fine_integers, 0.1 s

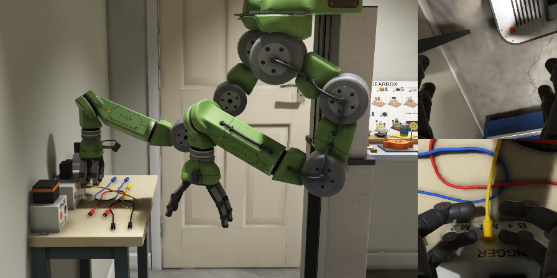R 586 -234 47, 1 0 -100, 3 100 0, 22, tips 19 -19 130, 18 19 131, -18 20 131, -18 -20 131. L 257 113 76, 4 -9 -100, -93 35 -7, 126, tips 18 74 147, 18 -74 147, -18 -74 147, -18 74 147. Base. Camera 282 1347 550, -4 -97 -22, -100 4 1
58612,-23371,4701,473,31270,-17,2235,1853,-1920,13029,1842,1915,13071,-1842,1971,13076,-1842,-1955,13099,25682,11282,7621,17718,-25659,1475,12610,1842,7401,14657,1842,-7408,14653,-1842,-7408,14653,-1842,7409,14653,0,0,0

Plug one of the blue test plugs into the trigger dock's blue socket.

57676,-24144,5920,2152,29845,-110,2283,1854,-1957,13048,1842,1957,13053,-1842,1943,13084,-1842,-1930,13107,25666,11280,7624,17718,-25659,1473,12610,1842,7402,14656,1842,-7410,14652,-1842,-7410,14652,-1842,7410,14652,2,0,0
